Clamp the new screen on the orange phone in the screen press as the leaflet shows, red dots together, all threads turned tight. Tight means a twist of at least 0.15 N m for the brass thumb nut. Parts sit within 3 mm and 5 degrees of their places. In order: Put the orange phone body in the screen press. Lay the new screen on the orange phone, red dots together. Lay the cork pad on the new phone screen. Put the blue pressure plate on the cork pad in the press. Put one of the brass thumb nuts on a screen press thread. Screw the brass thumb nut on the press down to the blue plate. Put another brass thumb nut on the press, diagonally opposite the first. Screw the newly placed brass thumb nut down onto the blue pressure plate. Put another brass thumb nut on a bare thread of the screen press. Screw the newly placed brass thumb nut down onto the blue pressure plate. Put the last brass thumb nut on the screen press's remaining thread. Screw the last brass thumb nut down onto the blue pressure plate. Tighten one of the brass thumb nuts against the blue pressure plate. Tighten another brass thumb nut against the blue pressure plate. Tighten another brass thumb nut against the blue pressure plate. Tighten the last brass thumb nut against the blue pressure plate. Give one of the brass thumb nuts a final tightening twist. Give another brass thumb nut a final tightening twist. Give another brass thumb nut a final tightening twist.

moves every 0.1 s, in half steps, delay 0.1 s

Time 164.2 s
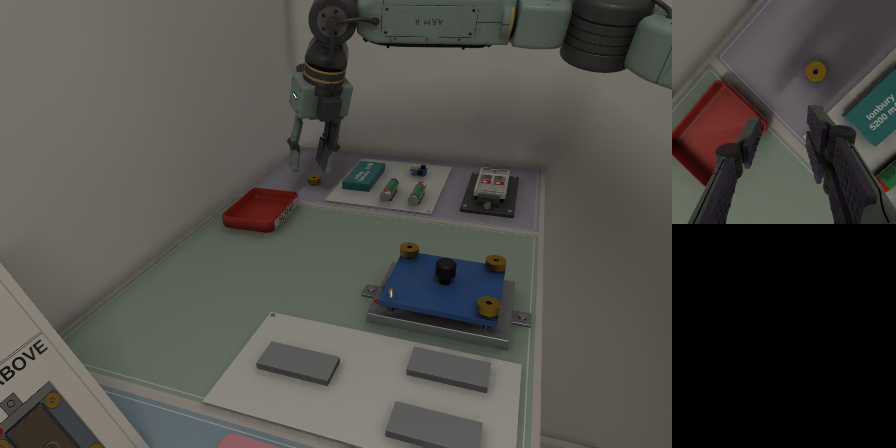C527 R488575461478595524588509547042e590522431

R515502546518468501500
R520502544518468501500
R520500531515474500500
R517500522511482499500
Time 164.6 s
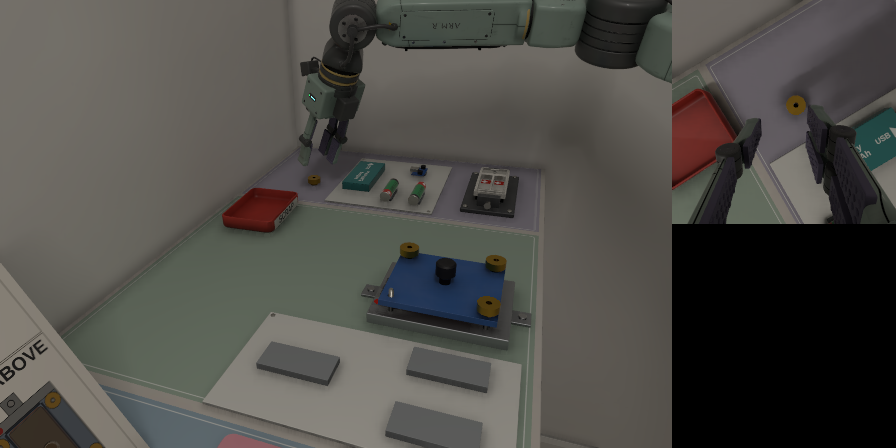C527 R491576469472591529576502564042e596522435

R508500509
hold
hold
R499502502
R494514507
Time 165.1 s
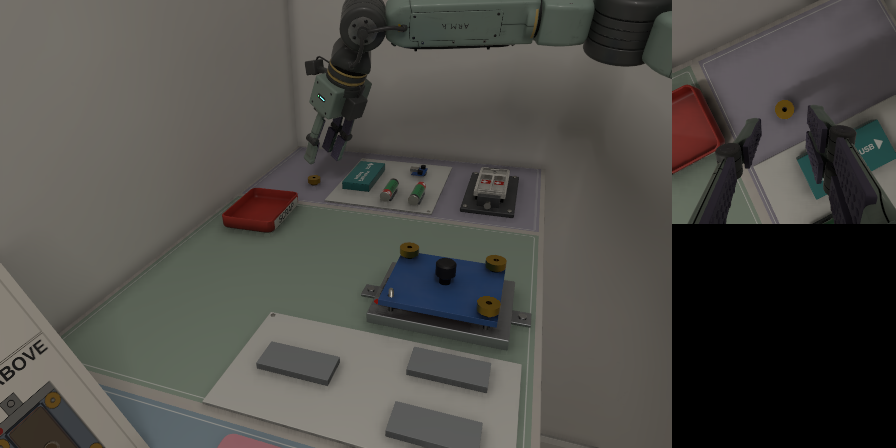C527 R492575471471591531573500568042e599522437

R488530513
R485544516
R484550520
R487540515
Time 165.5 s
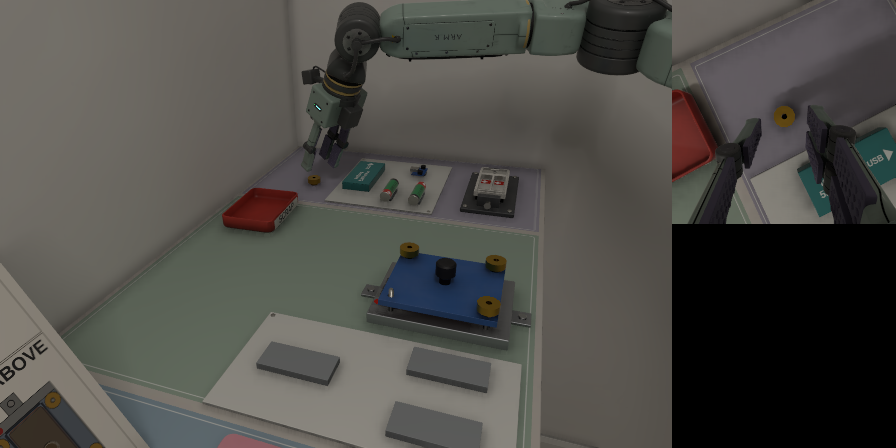C527 R490581474471591531573500568042e596525436

R491530510
R494514505
R498506501
R500500500
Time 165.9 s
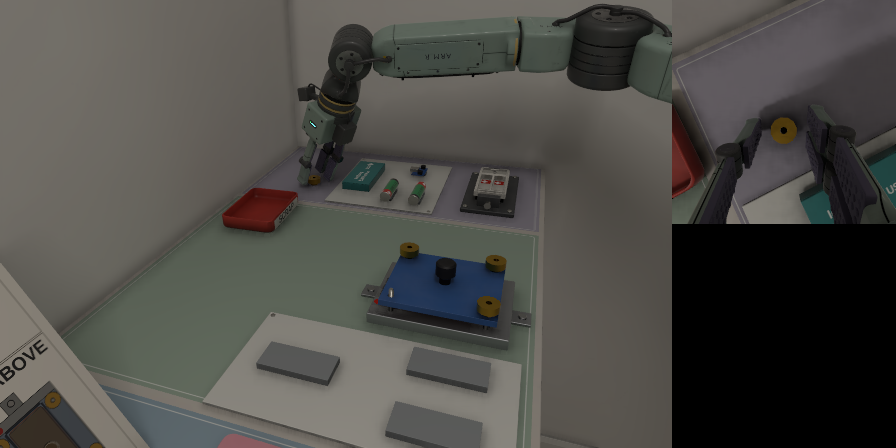C527 R488588476471591531573500568042e593529435

R500500500500500500474
hold
hold
hold
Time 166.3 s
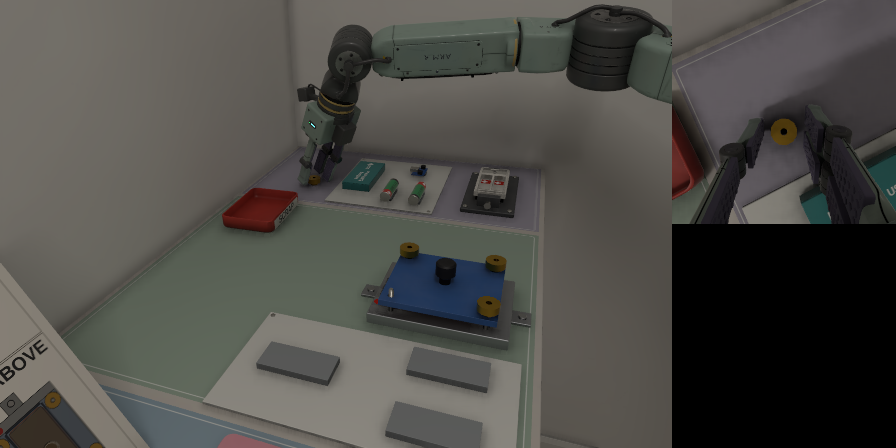C527 R488588476471591531573500568030e593530435

hold
hold
hold
hold
R500500500500500500490
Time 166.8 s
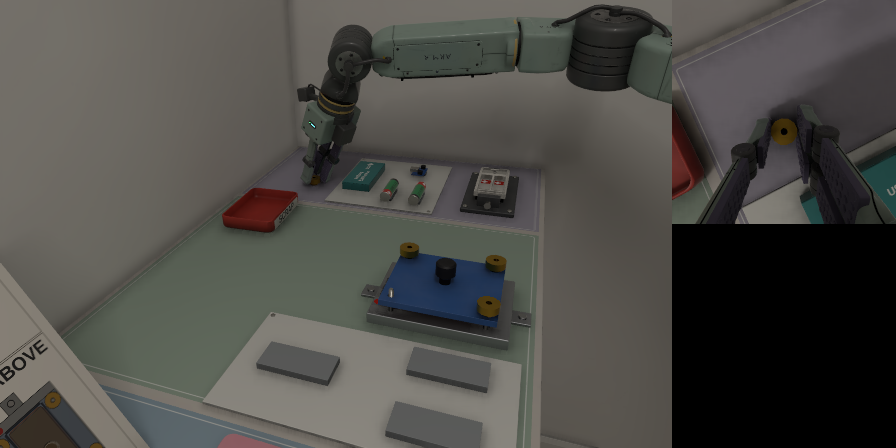C527 R488588476471591531573500568023e593530435

hold
hold
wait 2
R500474500
R500446500
